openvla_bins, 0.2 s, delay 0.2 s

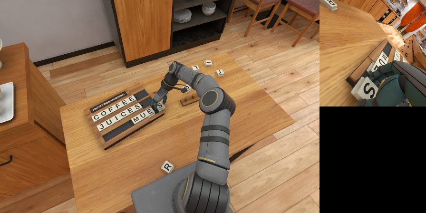R -1 -5 911, -1 55 84, -82 48 -32, 35, tips 13 15 104, 20 62 105, 5 62 105. Base. Camera 794, 0 -55 -84

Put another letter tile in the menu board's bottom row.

116 135 123 128 128 128 64 128 128 128 128 128 128 128 128 128 128 128 128
